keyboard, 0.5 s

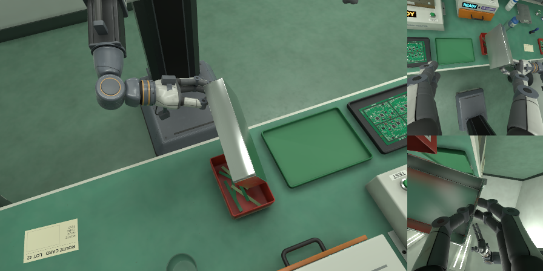R 12 600 467, 95 26 18, -24 22 95, 0, tips 0 -8 145, 12 11 147, -12 3 145. L 229 391 560, -14 81 -57, -95 -26 -15, 126, tips 0 75 145, 12 -74 147, -12 -74 147. Camera 1614, -2 87 50, 100 2 0

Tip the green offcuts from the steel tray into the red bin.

R> a2 r7 k2 q4 j6 index 0 -2 0 middle 0 1 0
